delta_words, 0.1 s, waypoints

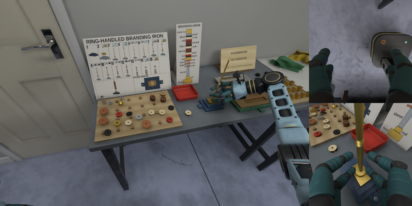R 288 450 508, -79 54 30, 35 0 94, 26, tips 19 -21 131, 19 21 131, -19 18 133, -19 -17 133. L -402 513 37, 0 100 0, 98 0 21, 112, tips 19 66 131, 19 -66 131, -19 -66 131, -19 66 131. Base. Head -12 45. Camera 1302, 0 71 71, 100 0 0

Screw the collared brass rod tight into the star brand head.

R up 1 cw 35 open 1t500499500i500500500m500491497r500510497 L left 1 tipaway 0 B500500500 E502500
